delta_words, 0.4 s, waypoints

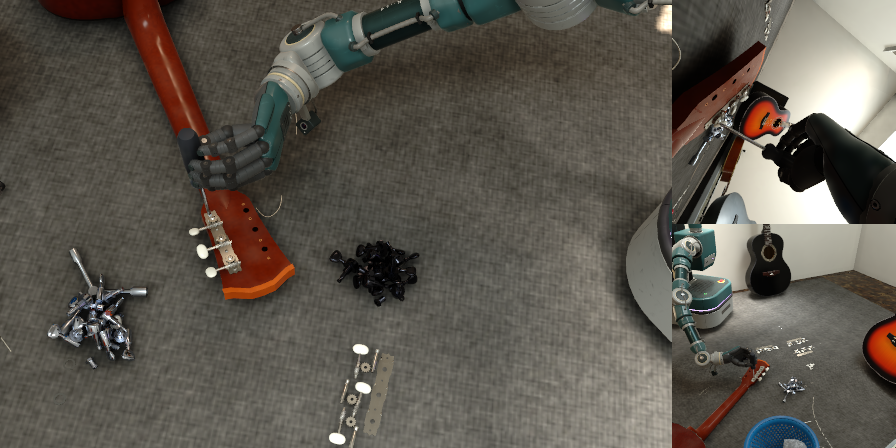R -99 858 520, -92 9 -39, 37 -18 -91, 19, tips 4 28 123, 22 60 125, 4 63 126, -13 64 123, -28 60 109. Camera 1004, 7 88 46, 100 -8 0

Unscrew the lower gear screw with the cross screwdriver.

R left 3 up 7 away 2 tipaway 1 cw 11 tipright 1 close 15t506522494i499489496m500494498r500495499l501500500
